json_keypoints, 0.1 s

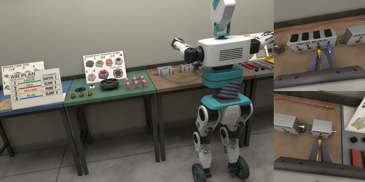R 584 -370 36, 49 -1 -87, -2 -100 0, 14. L 591 -23 38, 71 -1 -71, -2 -100 0, 13. Base. Camera -1373 813 733, 91 -10 -39, -15 -98 -10
{"right": {"points": [524.5, -368.1, 140.5, 584.0, -352.8, 36.1, 583.2, -386.3, 36.1]}, "left": {"points": [505.8, -21.2, 122.4, 590.5, -39.7, 37.8, 591.2, -6.2, 37.7]}, "base": [0.0, 0.0, 0.000]}

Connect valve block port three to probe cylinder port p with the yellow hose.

{"right": {"points": [530.3, -368.3, 140.8, 590.2, -359.4, 36.7, 589.8, -379.9, 36.7]}, "left": {"points": [511.4, -21.8, 123.0, 596.4, -33.6, 38.5, 596.8, -13.6, 38.5]}, "base": [-0.1, 0.0, 0.000]}
